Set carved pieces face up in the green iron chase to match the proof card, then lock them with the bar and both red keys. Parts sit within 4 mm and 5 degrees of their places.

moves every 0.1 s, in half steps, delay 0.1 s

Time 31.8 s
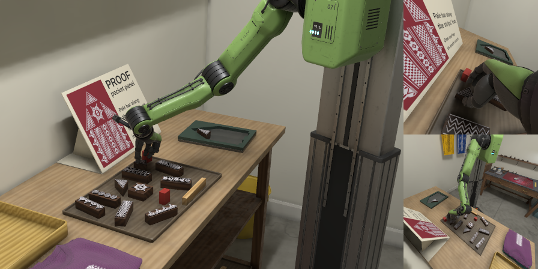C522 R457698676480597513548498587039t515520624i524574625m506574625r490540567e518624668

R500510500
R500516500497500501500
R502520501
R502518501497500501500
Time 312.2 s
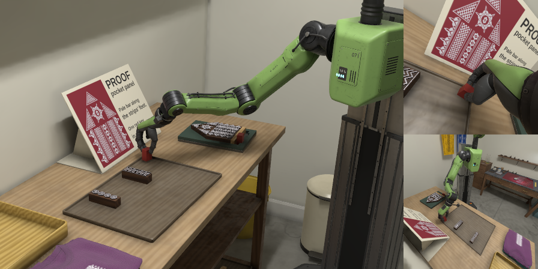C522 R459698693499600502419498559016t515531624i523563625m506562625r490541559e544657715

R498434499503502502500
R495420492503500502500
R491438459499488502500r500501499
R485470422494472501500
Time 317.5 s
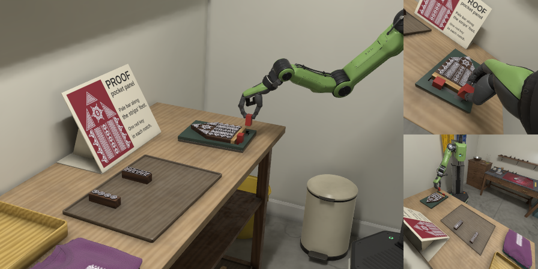C522 R553687754494600495406497535016t514531624i524562625m506562625r490543556e644659779

R500534500
R497524501498500499500
R497514501
R494506501
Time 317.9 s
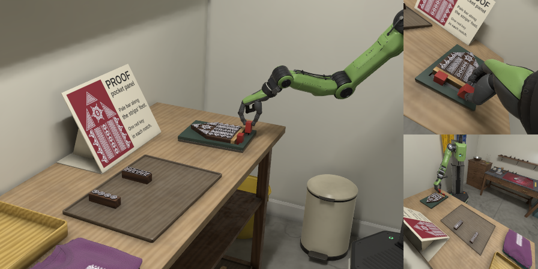C522 R553694754495600493406498534016t514531624i524562625m506562625r490543556e645660779

R493502503
R491502504
R491502504
hold
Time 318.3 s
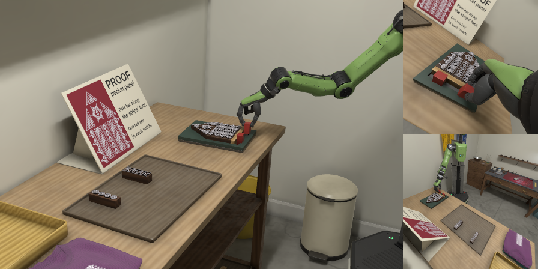C522 R552695754495600493406498535016t514531624i524562625m506562625r490543556e645660779

R499502502
R499504502
R501506503
hold
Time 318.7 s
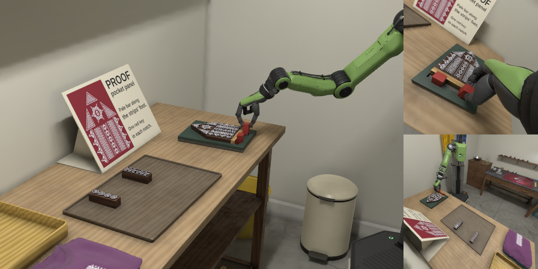C522 R551695755495600493406498535016t514531624i524562625m506562625r490543556e644659778

R502502504t502524491i499491497m500486493
hold
R503500502
R502502501
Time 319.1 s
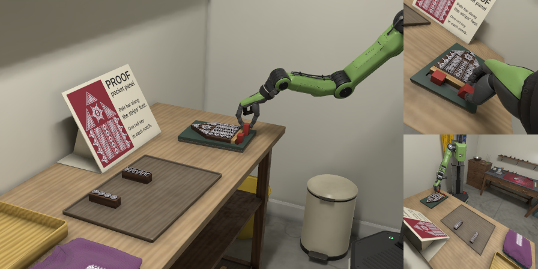C522 R551696755495600494406498535016t514531624i524562625m506562625r490543556e645660779

R502508501
R500510500
R499512497
R499510497
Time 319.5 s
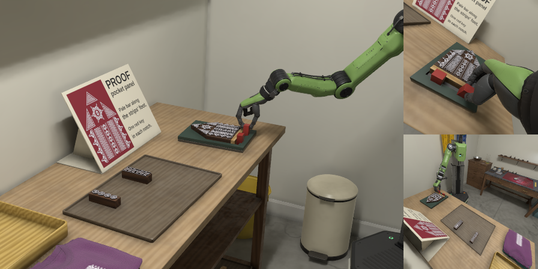C522 R551697755495600493406498535016t515531624i524562625m507562625r490543556e645660779

R501508498
R501504498
hold
R500502500500502500500
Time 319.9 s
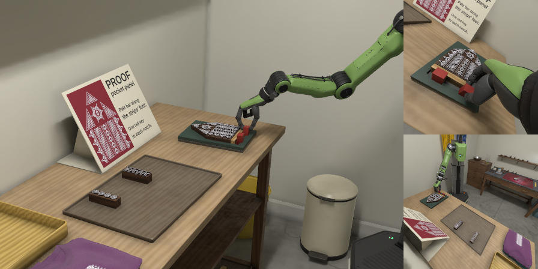C522 R551699755495600493406498534016t515531624i524562625m507562625r490543556e645660779

hold
R500500500500500500500
Rt502521493i499494498m499488494
R499502497t501516495i499497499m499490495r500500499
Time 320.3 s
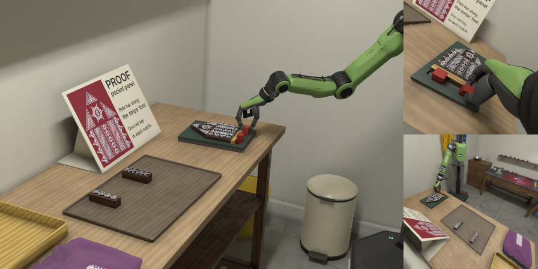C522 R551699755495600493406498535016t515531624i524562625m506562625r490543556e645660779

Rt501512497i499498500m499492497
R500500496t500509498i500499500m499493498
R499500494498500499500t500507498m500494498
Rt499506498i500497499m500495498
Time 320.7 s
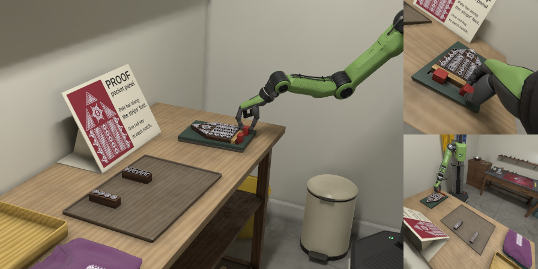C522 R551699754496600492406498535018t515530624i524564625m505562625r490543555e645660778

R498502496t500504499i500498499m500496499
Rt500502500i500499500m500499500
R499500497t501500500i500502500m500501500
Rt501499500i500503500m500503500
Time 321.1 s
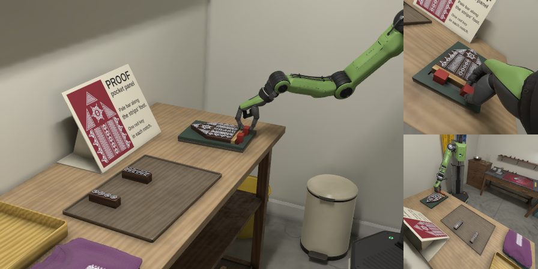C522 R551699754496600492406499535019t514529625i524563625m506562625r490543555e645660778

Rt501498500i500504500m500504500
Rt500498500
hold
R500492500
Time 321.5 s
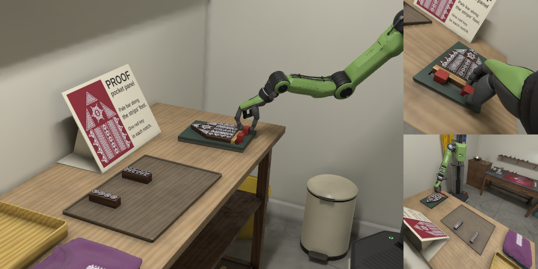C522 R551699754496600492406499535025t515527625i524567625m506565624r490543555e645660778

R500484500
R500472500502500501500r500499503
R501460498502500501500r500499505
R499440497502500504500r500499505
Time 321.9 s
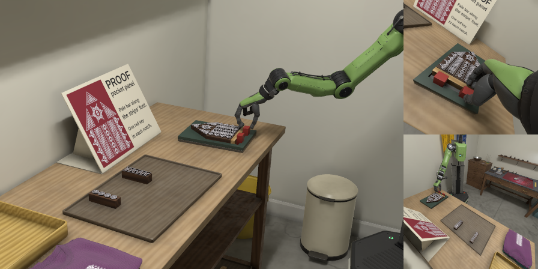C522 R551695754495600493406498535026t515526625i524567625m506566625r490542557e644659778

R496426500502502504500t500496500i500504500m500505501r500499506
R495430508500512496500t500488500i500512500m501513501r500499505
R498446518496526483500t500480500i500520500m501521500r500499504
R503458525493538474500t500482500i499517500m500518500
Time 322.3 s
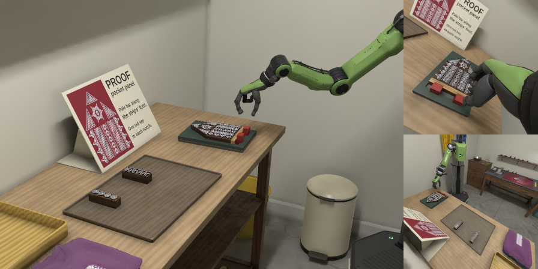C522 R550681755496600493408499540041t515519625i524575625m506575626r490541564e641656778

R506464532493544470500r500500501
R510468532495542471500r500500501
R512472529496536476500i500501500
R511478521497526482500
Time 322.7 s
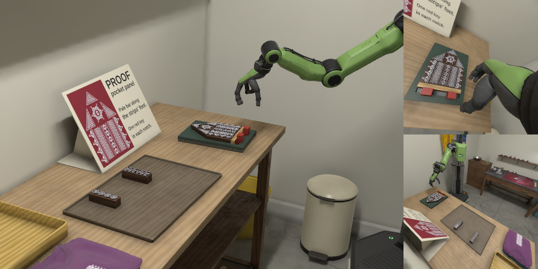C522 R552674760513598487426519565070t515504625i523589625m506590625r490541566e632647774

R509482515499518487500
R506490509500510493500
hold
hold
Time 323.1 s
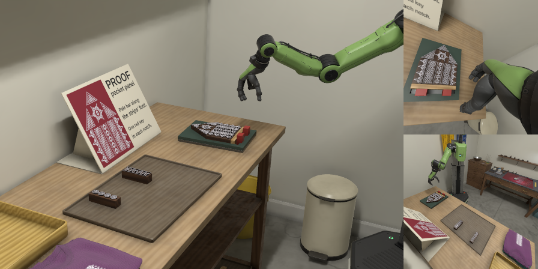C522 R554671763519597483436525572071t515504625i523589625m506590625r490540566e628642774

hold
hold
hold
hold
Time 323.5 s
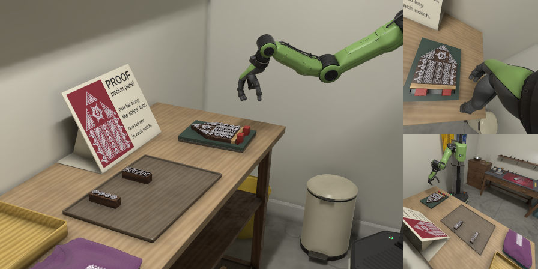C522 R554671763519597484436525572071t515504625i523589625m506590625r490540566e628642774

hold
hold
hold
hold
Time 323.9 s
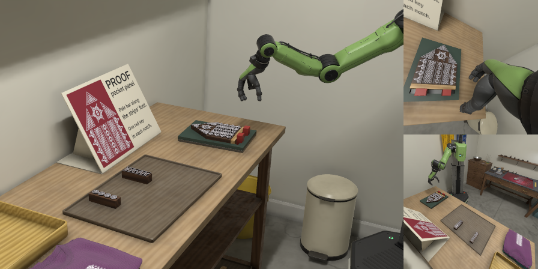C522 R554671763519597484436525572071t515504625i523589625m506590625r490540566e628642774

done
